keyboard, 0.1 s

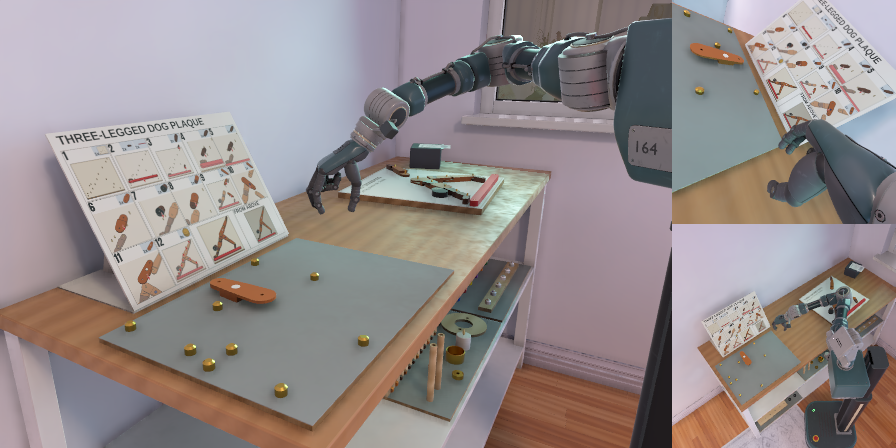R 1 285 1010, 0 100 1, -99 0 -15, 48, tips 15 15 124, 23 78 125, 6 78 125, -10 40 66, -22 39 60. Base. Camera 368, 0 31 95, 100 0 0

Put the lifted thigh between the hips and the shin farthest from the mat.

> a14 r1 s24 q5
